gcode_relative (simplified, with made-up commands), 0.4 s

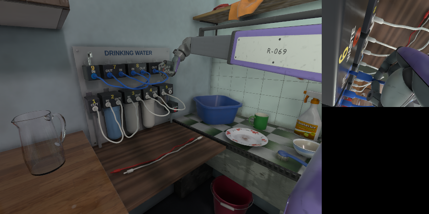R 816 -119 394, 32 94 -12, -13 -9 -99, 0, tips 17 39 104, 19 55 104, 7 33 70, -8 29 64, -17 31 56. Base. Camera 128 370 462, 77 -56 -31, -60 -80 -3

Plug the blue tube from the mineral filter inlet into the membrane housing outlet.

G91 G1 X14.3 Y0.7 Z0.3
